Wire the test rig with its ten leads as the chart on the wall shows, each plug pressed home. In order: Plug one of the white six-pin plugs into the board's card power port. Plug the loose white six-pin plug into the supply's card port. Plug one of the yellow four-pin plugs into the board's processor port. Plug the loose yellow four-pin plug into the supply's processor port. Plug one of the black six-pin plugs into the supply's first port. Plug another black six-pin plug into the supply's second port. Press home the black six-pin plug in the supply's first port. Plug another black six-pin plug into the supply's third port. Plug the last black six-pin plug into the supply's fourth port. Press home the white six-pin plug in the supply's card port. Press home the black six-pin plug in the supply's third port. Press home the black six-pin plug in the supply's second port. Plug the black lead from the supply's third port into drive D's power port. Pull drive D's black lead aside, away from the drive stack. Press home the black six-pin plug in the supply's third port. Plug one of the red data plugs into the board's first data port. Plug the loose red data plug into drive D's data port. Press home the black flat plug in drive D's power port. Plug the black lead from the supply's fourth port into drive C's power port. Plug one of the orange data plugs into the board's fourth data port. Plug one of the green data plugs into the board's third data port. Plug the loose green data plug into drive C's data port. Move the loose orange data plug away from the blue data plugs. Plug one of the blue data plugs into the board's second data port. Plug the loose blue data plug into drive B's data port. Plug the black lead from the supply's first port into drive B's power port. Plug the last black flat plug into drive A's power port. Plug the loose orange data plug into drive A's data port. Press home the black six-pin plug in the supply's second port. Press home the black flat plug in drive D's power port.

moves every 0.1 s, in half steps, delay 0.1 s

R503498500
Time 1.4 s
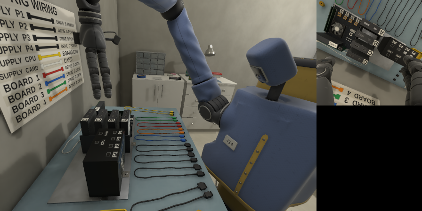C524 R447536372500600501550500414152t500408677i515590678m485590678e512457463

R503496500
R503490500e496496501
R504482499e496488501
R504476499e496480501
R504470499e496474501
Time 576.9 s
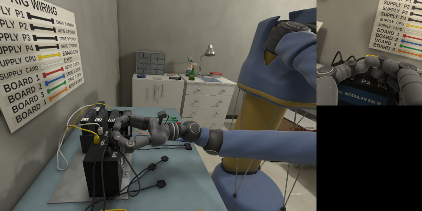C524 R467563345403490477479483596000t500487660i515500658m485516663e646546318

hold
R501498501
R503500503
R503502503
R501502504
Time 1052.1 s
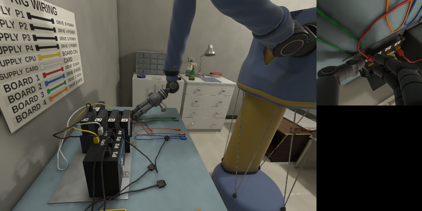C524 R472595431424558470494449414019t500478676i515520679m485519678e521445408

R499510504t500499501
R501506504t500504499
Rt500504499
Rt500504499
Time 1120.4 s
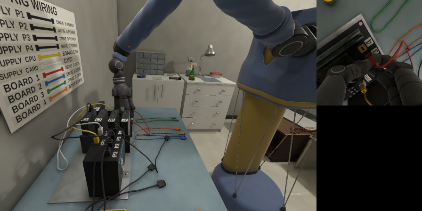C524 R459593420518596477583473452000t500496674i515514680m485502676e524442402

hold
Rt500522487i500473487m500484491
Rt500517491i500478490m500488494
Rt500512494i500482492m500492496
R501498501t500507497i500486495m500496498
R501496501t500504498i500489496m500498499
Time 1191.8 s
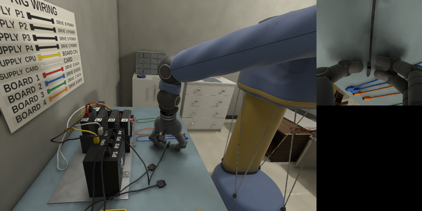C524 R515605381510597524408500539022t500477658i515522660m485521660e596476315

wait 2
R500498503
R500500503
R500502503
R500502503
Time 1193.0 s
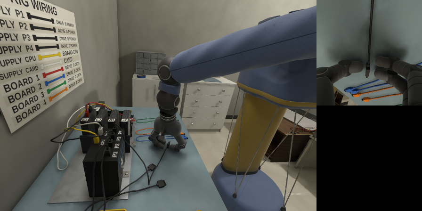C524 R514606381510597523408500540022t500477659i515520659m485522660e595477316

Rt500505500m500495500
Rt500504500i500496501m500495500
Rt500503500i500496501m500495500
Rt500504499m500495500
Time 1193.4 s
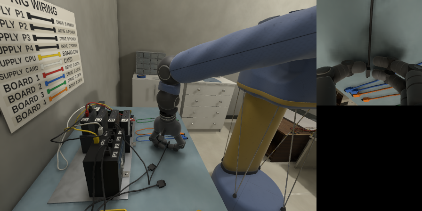C524 R514606381510597523408500540011t500483659i515516659m485516660e595477316

Rt500504499i500496501m500495500
Rt500501500i500496501m500495500
Rt500499500m500500499
Ri500496501m500501499
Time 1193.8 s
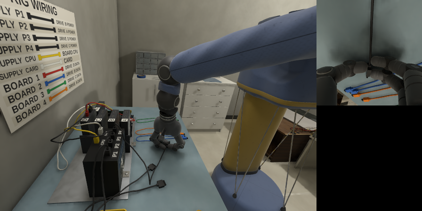C524 R514606381510597523408500540004t500485659i515512659m485511661e595477316

Ri500496501
Rt500500499i500496501
Ri500496501
Ri500496501
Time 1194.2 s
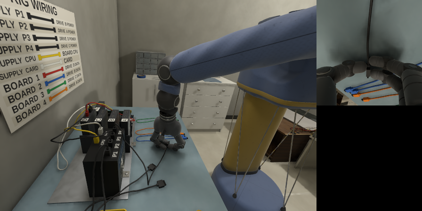C524 R514605381510597523408500540004t500483659i515508659m485512660e595477316

Ri500496501
Rt500503499i500499500m500499499
Rt500507497i500498498m500496498
Rt500510495i500495497m500493497
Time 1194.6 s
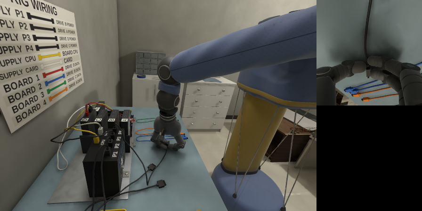C524 R514605381510597523408500540004t500483659i515506660m485512660e595477316

Rt500511494i500494497m500492496
Ri500493497
hold
hold
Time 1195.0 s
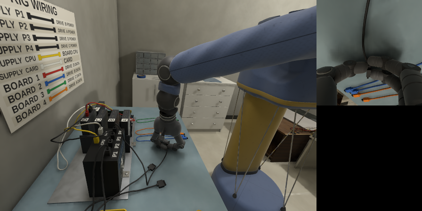C524 R514606381510597523408500540000t500486658i515506658m485511659e595477316

R501492501
R501482501497502500500
R501472501486506505500t500508496i500495498m500493497
R503466503474510511500t500505498i500497499m500496499
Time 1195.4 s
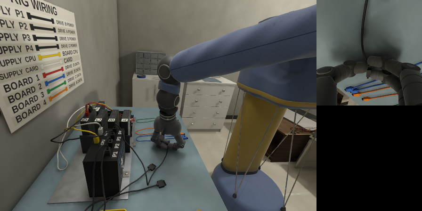C524 R514604381510597523408500540000t500486658i515505659m485511659e595476316

R503464503470512515500t500504498
R500466503470512515500i500497499e470448521
R500478500481508510500e477468517
R501492501
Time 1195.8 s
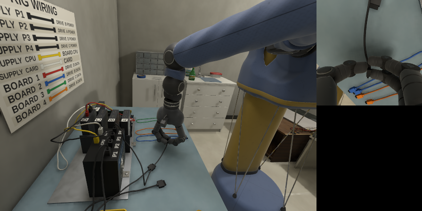C524 R514598380501600502412500547000t500486659i515506660m485511660e591465319

hold
hold
hold
hold
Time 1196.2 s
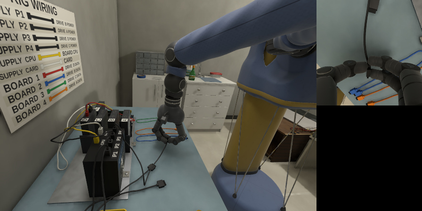C524 R514597380500600500412500548000t500486659i515506660m485511660e590463319

R503498503
hold
hold
hold
R501484504493514504500
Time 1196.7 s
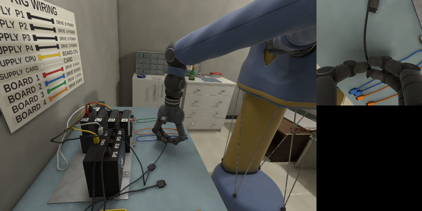C524 R514597380500600500413500548000t500486659i515506660m485511660e590463319

R501470504486528508500
R503462506483534511500
R503462506484534513500t500505497i500496498
R503462503487534513500
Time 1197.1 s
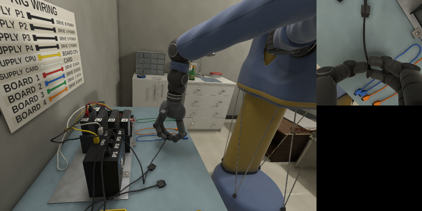C524 R514593381494600492422500562000t500486659i515506660m485511660e589457321

R501464501487532513500t500506497i500495498m500495498
R501466501489532514500t500507496i500495497m500494497
R503466503490534515500t500506497i500495498
R503466503490534515500t500507496i500495497
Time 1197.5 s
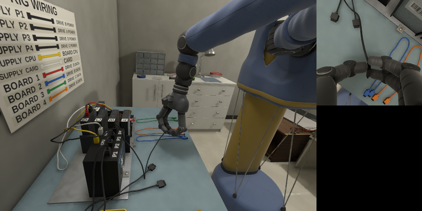C524 R514585381482597486440500580000t500486659i515506660m485511660e592450321

R501466501491534517500t500508496i500494497m500493497e538490488
R501468501491534517500t500509495i500493496
R501470501493534518500t500510494i500492496m500492496
R499472501496534518500
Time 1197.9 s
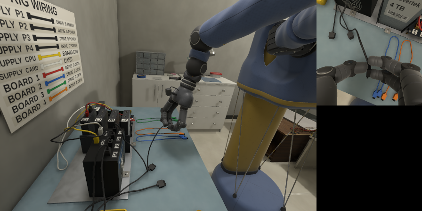C524 R513578381467593486462501593000t500486659i515506660m485511660e602446318

R499472501497534517500
R499472501498534518500
R497472503498534518500
R497472500500534520500
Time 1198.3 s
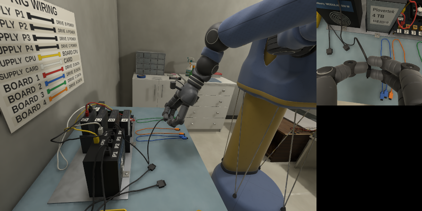C524 R512573381453588493487500599000t500487658i515505660m485511660e618451312

R496474501501534518500
R496476501501534518500
R494476500504534518500e592564483
R494478500507534518500e586562488
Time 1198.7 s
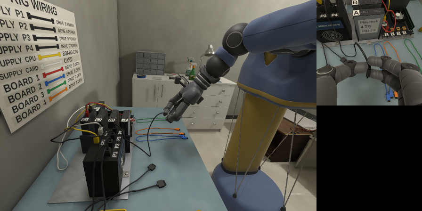C524 R511568381441581506512501599000t500487658i515505660m485510660e638462306

R493478501507536518500e578564491
R491478503507536518500
R491478503508536517500
R489480503510534516500
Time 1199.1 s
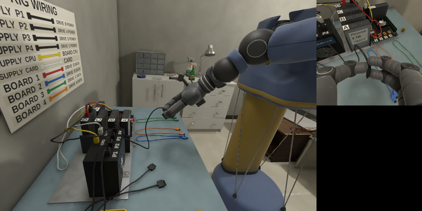C524 R509563381436572525537501593000t500487658i515505660m485510660e654473304

R487480504511534514500
R486480505513536513500
R484480504513536513500
R482482507513534513500
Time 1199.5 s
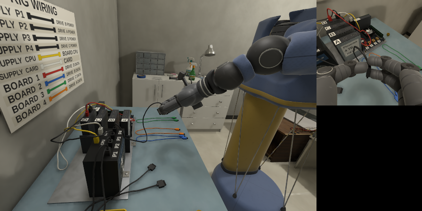C524 R506559382438563547560500580000t500487658i515505660m485510660e659481304

R481484510514534511500e467522498
R479484510515534510500t500509495
R477486511515536507500m500492496
R474488514515536507500t500510495
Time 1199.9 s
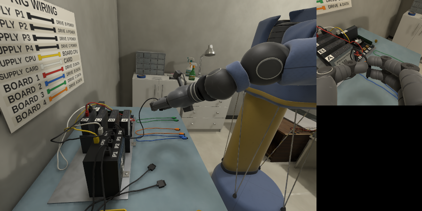C524 R502556384448552567578498562000t500487658i515505660m485510660e654485304

R472488517517534506500t500508496i500494497m500493497
R470488518517534503500t500507496
R467488518516534502500t500508495
R467490518516534502500t500507496
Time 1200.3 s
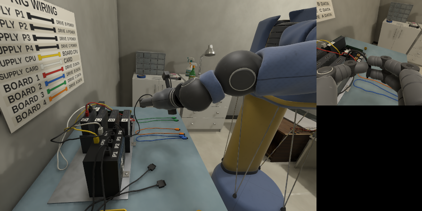C524 R496554387466541585592496539000t500487659i515505660m485511660e638488304

R469490519517534500500t500508495i500493496
R467490521517536500500t500509495m500492496
R469488519516534499500t500510494i500492495
R481492513510520499500
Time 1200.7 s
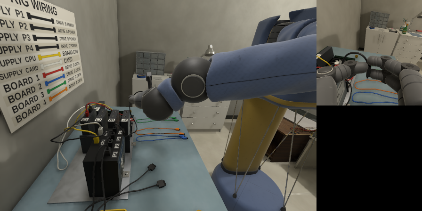C524 R489552391490530595599493513000t500487659i515505660m485511660e615487308

R496494507
Rt500508495i500494496
Rt500505497i500496498m500495498
Rt500504498i500496498
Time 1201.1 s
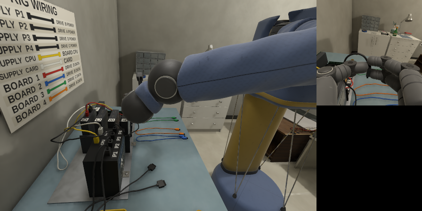C524 R487551392498525597600492504000t500487658i515505660m485511660e606486311

hold
Ri500496498
Rt500505497
hold
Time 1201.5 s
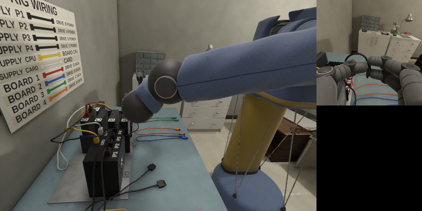C524 R486551393498526597600492504000t500486659i515505660m485511660e606486311

hold
hold
hold
hold
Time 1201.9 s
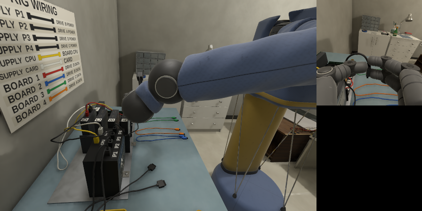C524 R487551392498526597600492504000t500486659i515506660m485511660e606486311

hold
hold
hold
hold
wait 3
